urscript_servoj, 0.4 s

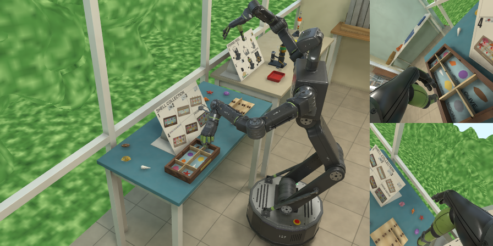R joints 130 43 -84 88 -88 98 -135, 484 -213 510, 0 0 -100, 100 0 0, 96, tips 15 -12 123, 21 106 124, 4 106 125, -13 107 122, -28 104 102. L joints 73 45 -80 90 42 -109 106, 525 353 105, -11 10 -99, -34 -94 -6, 13, tips 15 -33 125, 24 -61 126, 6 -61 126, -10 -41 66, -22 -39 59. Torso joints 443. Base. Camera 256 1972 1398, 20 -79 -57, -97 -24 0
servoj([2.2708, 0.7453, -1.4657, 1.5312, -1.5365, 1.7141, -2.3504]) # right
rq_move(0) # right
set_thumb([0.015, -0.012, 0.123]) # right
set_index([0.021, 0.106, 0.124]) # right
set_middle([0.004, 0.106, 0.125]) # right
set_ring([-0.013, 0.107, 0.122]) # right
set_little([-0.028, 0.104, 0.102]) # right
servoj([1.2667, 0.7815, -1.3973, 1.5631, 0.7343, -1.9017, 1.8516]) # left
rq_move(220) # left
set_thumb([0.015, -0.033, 0.125]) # left
set_index([0.024, -0.061, 0.126]) # left
set_middle([0.006, -0.061, 0.126]) # left
set_ring([-0.010, -0.041, 0.066]) # left
set_little([-0.022, -0.039, 0.059]) # left
set_torso([0.443])
set_base([0.000, 0.000, 0.0000])

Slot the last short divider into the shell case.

servoj([2.2671, 0.7333, -1.4688, 1.5199, -1.5396, 1.7111, -2.3517]) # right
servoj([1.2649, 0.7786, -1.3984, 1.5473, 0.7334, -1.8910, 1.8439]) # left
set_thumb([0.015, -0.032, 0.125]) # left
set_middle([0.006, -0.062, 0.126]) # left
set_little([-0.021, -0.039, 0.059]) # left
set_base([0.016, 0.020, -0.0002])
